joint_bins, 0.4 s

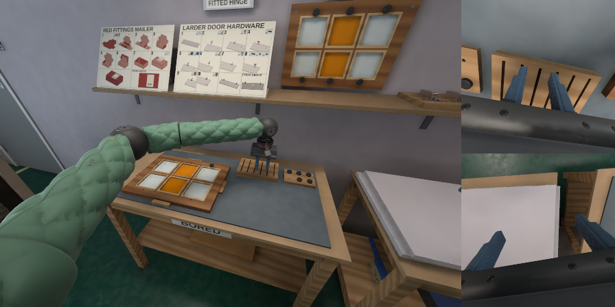R joints -59 85 81 126 101 -109 34, 485 -560 286, 0 0 -100, 0 100 0, 110. L joints 86 19 -90 90 86 -89 61, 801 -73 76, 0 0 -100, 17 99 1, 34. Torso joints 446. Base. Head 6 32. Camera 149 4 566, 84 9 -54, 10 -99 0

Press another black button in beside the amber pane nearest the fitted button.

128 128 128 128 128 128 128 255 127 93 129 83 126 129 118 78 129 128 128 128 128 128
